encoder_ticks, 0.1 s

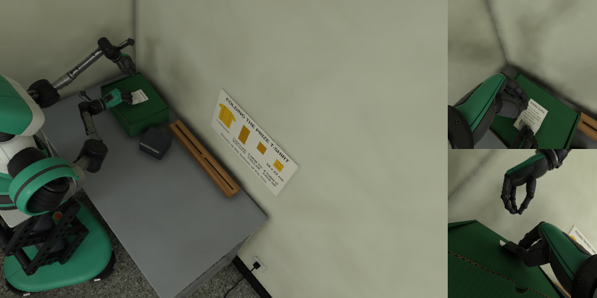R joints 58 -18 -94 45 -33 -79 107, 598 157 133, 78 -14 -61, 60 -9 79, 0, tips 15 40 123, 21 51 125, 4 52 124, -12 46 120, -28 49 109. L joints 53 12 -11 73 16 -90 69, 667 203 218, 15 -56 -82, -62 -69 36, 0, tips 15 -41 123, 21 -56 125, 4 -58 124, -12 -56 121, -28 -58 110. Torso joints 313. Base. Camera -82 -816 1534, 50 27 -82, 70 -69 19
2712,1838,983,2557,1673,1151,3260,0,15,40,123,21,51,125,4,52,124,-12,46,120,-28,49,109,2646,2182,1927,2877,2230,1025,2837,0,15,-41,123,21,-56,125,4,-58,124,-12,-56,121,-28,-58,110,313,0,0,2048

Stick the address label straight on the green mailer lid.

2711,1838,991,2558,1684,1158,3255,0,16,51,118,20,41,121,5,48,122,-12,47,120,-28,50,109,2668,2187,1868,2814,2265,1069,2835,0,15,-40,125,21,-53,125,4,-54,125,-12,-52,121,-27,-53,109,311,0,0,2048
